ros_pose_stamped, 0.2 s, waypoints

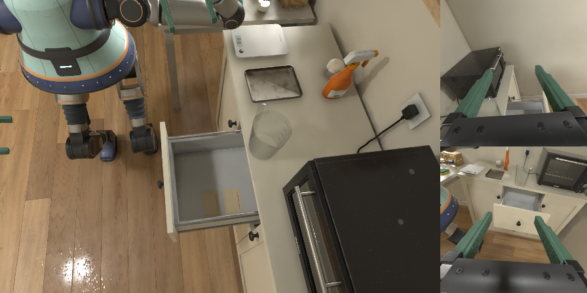R 418 -88 451, -7 94 -33, 99 10 6, 80. L 307 383 663, 98 13 -17, 12 -99 -11, 80. Camera 805 336 1104, -41 13 -90, 15 99 7
right_pose: {position: {x: 0.4183, y: -0.0881, z: 0.4512}, orientation: {x: -0.535, y: -0.615, z: -0.408, w: 0.411}}
right_gripper: {position: 0.0800}
left_pose: {position: {x: 0.3075, y: 0.3828, z: 0.6634}, orientation: {x: -0.765, y: -0.011, z: -0.640, w: 0.079}}
left_gripper: {position: 0.0800}

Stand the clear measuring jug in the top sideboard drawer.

idle: true
